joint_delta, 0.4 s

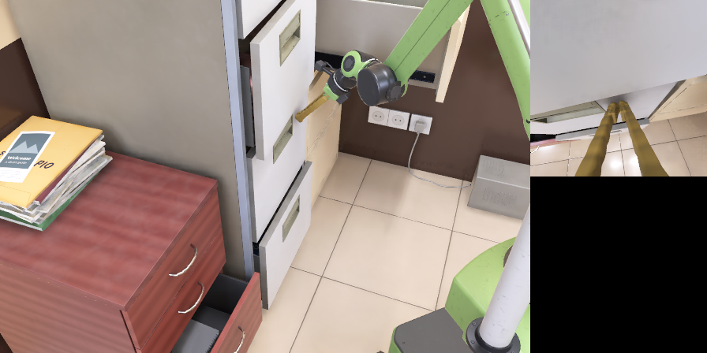R joints -5 44 150 28 60 -48, 837 180 219, 45 45 -77, 71 -70 0, 0. Torso joints 46. Camera -339 740 1112, 71 -26 -66, -37 -93 -3

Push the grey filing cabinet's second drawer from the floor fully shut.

R496503495500498501500
